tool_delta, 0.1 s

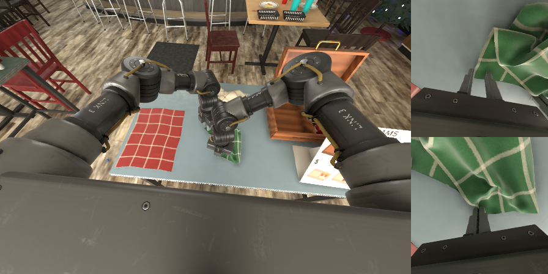R 66 643 275, 1 100 5, 94 1 -34, 2. L 10 639 436, 0 100 0, 52 0 -85, 26. Base. Head 6 60. Camera 658, 0 87 50, 100 0 0

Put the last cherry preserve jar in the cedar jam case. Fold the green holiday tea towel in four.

R500501502500500500502 L501500501500500500504 B500500500 E499500
